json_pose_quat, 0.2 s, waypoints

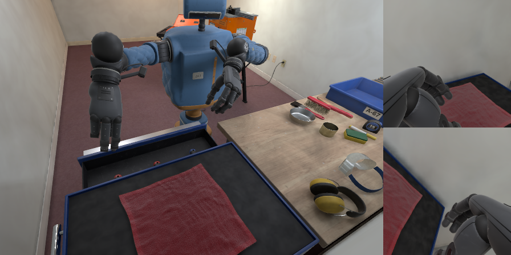R 645 -564 383, 2 -28 -96, 99 -12 5, 40, tips 17 19 123, 26 75 124, 6 75 124, -13 40 67. L 606 -241 385, 3 -61 -79, -99 11 -13, 40, tips 17 -19 124, 26 -75 125, 6 -75 124, -13 -40 67. Camera 1043 -533 715, -69 34 -64, 42 91 3
{"right": {"position": [0.645, -0.564, 0.383], "rotation": [0.111, 0.745, 0.652, -0.086], "gripper": 0.040, "thumb": [0.017, 0.019, 0.123], "index": [0.026, 0.075, 0.124], "middle": [0.006, 0.075, 0.124], "ring": [-0.013, 0.040, 0.067]}, "left": {"position": [0.606, -0.241, 0.385], "rotation": [0.198, 0.616, -0.718, 0.258], "gripper": 0.040, "thumb": [0.017, -0.019, 0.124], "index": [0.026, -0.075, 0.125], "middle": [0.006, -0.075, 0.124], "ring": [-0.013, -0.040, 0.067]}}

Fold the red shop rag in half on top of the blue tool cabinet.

{"right": {"position": [0.645, -0.565, 0.361], "thumb": [0.016, 0.018, 0.124], "index": [0.026, 0.075, 0.125], "middle": [0.006, 0.076, 0.124], "ring": [-0.013, 0.040, 0.066]}, "left": {"position": [0.606, -0.242, 0.365], "rotation": [0.198, 0.615, -0.718, 0.258], "thumb": [0.017, -0.018, 0.124], "middle": [0.006, -0.075, 0.125], "ring": [-0.013, -0.041, 0.067]}}
